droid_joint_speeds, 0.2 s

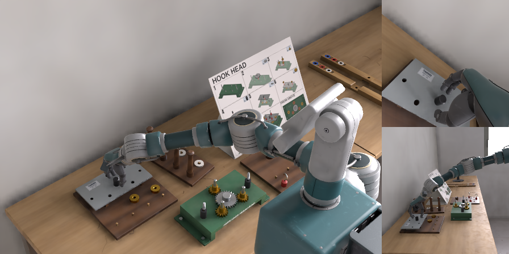R joints 78 3 -100 50 -127 53 -116, 721 68 61, 0 0 -100, 100 0 0, 40, tips 16 19 124, 24 73 126, 6 74 125, -10 40 66, -21 39 60. Torso joints 716. Base. Camera -320 701 1300, 56 -51 -65, -66 -75 2

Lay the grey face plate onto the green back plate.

[-0.08, -0.05, -0.03, -0.12, -0.03, -0.09, 0.00, 0.67, -0.005, 0.011, 0.000, 0.000, -0.014, 0.000, 0.000, -0.013, 0.000, 0.000, 0.000, 0.000, 0.000, 0.000, 0.000, 0.000, 0.000, 0.000, 0.00]
